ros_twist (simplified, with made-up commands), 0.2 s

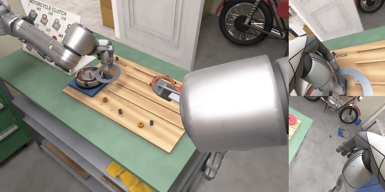R 535 -318 304, 0 0 -100, 100 0 0, 104, tips 9 -10 133, 25 112 135, 7 113 135, -11 113 131. L 637 249 115, 14 -2 -99, -74 -67 -9, 2, tips 17 -37 122, 19 -62 123, 7 -47 74, -11 -45 66. Camera 283 -391 659, 45 55 -71, 76 -65 -2

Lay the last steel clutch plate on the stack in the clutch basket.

right_twist: {linear: {x: 0.000, y: 0.002, z: 0.001}, angular: {x: 0.00, y: 0.00, z: 0.00}}
right_gripper: {position: 0.104}
right_thumb: {thumb_x: 0.000, thumb_y: 0.000, thumb_z: 0.000}
right_index: {index_x: 0.000, index_y: 0.000, index_z: 0.000}
right_middle: {middle_x: 0.000, middle_y: 0.000, middle_z: 0.000}
right_ring: {ring_x: 0.000, ring_y: 0.000, ring_z: 0.000}
left_twist: {linear: {x: -0.064, y: 0.190, z: 0.023}, angular: {x: 0.04, y: -0.01, z: 0.22}}
left_gripper: {position: 0.000}
left_thumb: {thumb_x: 0.000, thumb_y: 0.000, thumb_z: 0.000}
left_index: {index_x: 0.000, index_y: 0.000, index_z: 0.000}
left_middle: {middle_x: 0.000, middle_y: 0.000, middle_z: 0.000}
left_ring: {ring_x: 0.000, ring_y: 0.000, ring_z: 0.000}
